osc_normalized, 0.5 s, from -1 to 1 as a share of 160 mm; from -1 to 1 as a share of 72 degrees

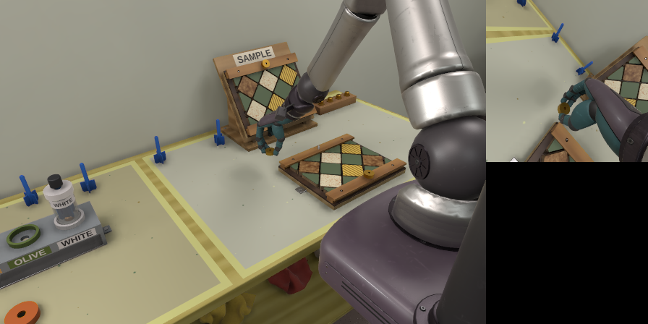R 586 -83 79, 1 0 -100, 95 32 1, 19, tips 14 29 124, 24 63 126, 6 63 125, -10 43 56, -22 42 51. Base. Camera -134 464 610, 72 -45 -53, -55 -83 -4

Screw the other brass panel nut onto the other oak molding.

[-0.112, -0.667, -0.006, -0.003, 0.004, 0.240, 0.90, -0.001, -0.010, 0.006, 0.004, 0.007, 0.001, 0.003, 0.012, 0.006, 0.000, 0.000, 0.000, 0.000, 0.000, 0.000, 0.000, 0.000, 0.000]
